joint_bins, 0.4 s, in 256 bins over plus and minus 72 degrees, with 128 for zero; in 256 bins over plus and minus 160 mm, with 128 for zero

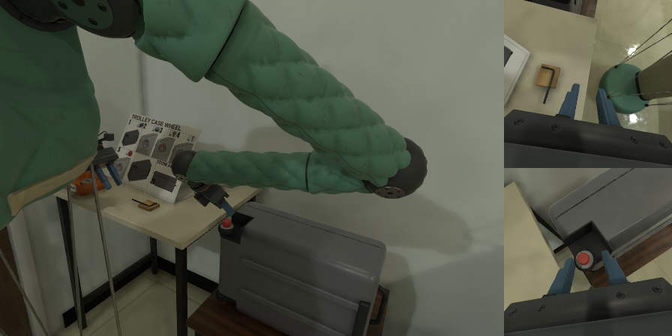R joints 45 49 -92 127 10 -97 -64, 547 -218 98, 52 -33 -78, -54 -84 0, 46. L joints -3 28 -12 119 67 -96 110, 515 174 116, -13 -63 -77, -98 21 -1, 30. Torso joints 856. Base. Camera -261 -535 559, 90 27 -35, 31 -95 7

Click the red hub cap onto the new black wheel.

127 130 127 134 124 123 129 108 128 128 128 128 128 128 128 68 128 128 128 128
